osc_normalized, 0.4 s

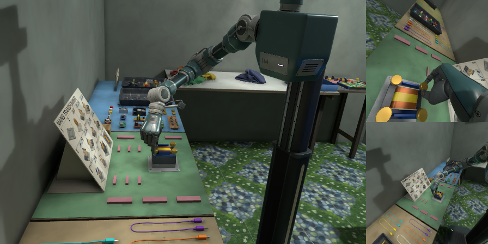R 419 -243 86, 0 1 -100, 63 78 1, 8, tips 14 32 124, 16 64 125, 7 45 63, -10 43 56, -22 42 51. Base. Camera 897 803 644, -47 -81 -35, -88 48 7

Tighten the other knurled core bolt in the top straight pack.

[0.002, -0.002, -0.001, 0.000, 0.000, -0.148, 1.00, 0.000, 0.000, 0.000, 0.000, 0.000, 0.000, 0.000, 0.000, 0.000, 0.000, 0.000, 0.000, 0.000, 0.000, 0.000, 0.000, 0.000, 0.000]
